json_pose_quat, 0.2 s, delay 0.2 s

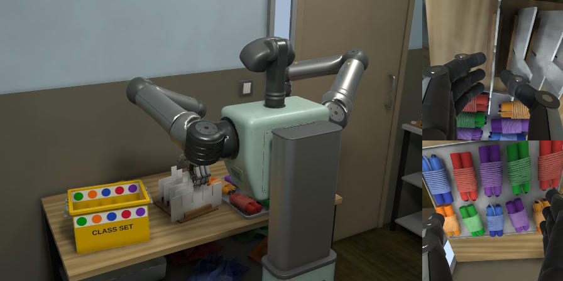R 461 -332 276, 0 0 -100, 0 100 0, 126, tips 0 -75 145, 23 74 147, 0 74 147, -23 74 147. L 482 64 160, -1 -1 -100, 99 17 -1, 19, tips 0 19 145, 23 -17 146, 0 -17 146, -23 -17 146. Base. Camera -1045 791 963, 83 -43 -35, -46 -89 -1
{"right": {"position": [0.461, -0.332, 0.276], "rotation": [0.001, 0.000, -1.000, -0.001], "gripper": 0.126, "thumb": [0.000, -0.075, 0.145], "index": [0.023, 0.074, 0.147], "middle": [0.000, 0.074, 0.147], "ring": [-0.023, 0.074, 0.147]}, "left": {"position": [0.482, 0.064, 0.160], "rotation": [0.001, -0.646, -0.764, 0.005], "gripper": 0.019, "thumb": [0.000, 0.019, 0.145], "index": [0.023, -0.017, 0.146], "middle": [0.000, -0.017, 0.146], "ring": [-0.023, -0.017, 0.146]}, "base": [0.000, 0.000, 0.000]}

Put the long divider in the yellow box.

{"right": {"rotation": [0.000, 0.000, -1.000, 0.000]}, "left": {"position": [0.481, 0.064, 0.158], "rotation": [0.000, -0.645, -0.764, 0.005], "gripper": 0.014, "thumb": [0.000, 0.014, 0.145], "middle": [0.000, -0.010, 0.144]}}
